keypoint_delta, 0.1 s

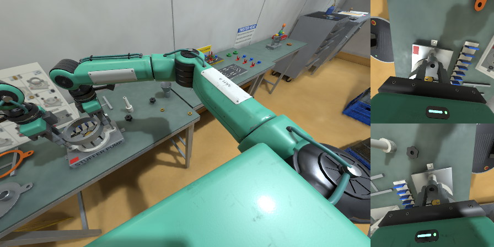R -352 405 358, 1 100 0, 60 0 -80, 28. L -483 406 261, 0 100 0, -60 0 80, 28. Base. Camera 518, 0 77 64, 100 0 0

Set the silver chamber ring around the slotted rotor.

R501503499516500479482500523 L499503500517501477485500521 B500500500
